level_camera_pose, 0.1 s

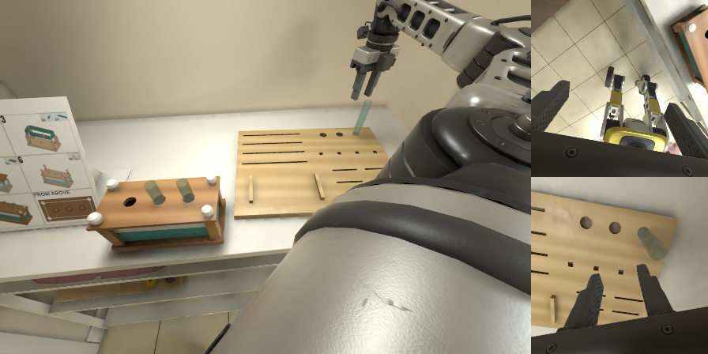R 283 292 592, 0 100 -1, 90 1 43, 40. L -358 75 4, 0 100 0, 65 0 76, 110. Base. Head -49 48. Camera 1329, 0 74 67, 100 0 0
R571573398500600499590501543040 L410519251500600500565500576110 B500500500 E500500

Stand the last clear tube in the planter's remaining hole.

R580574404500600500590500544040
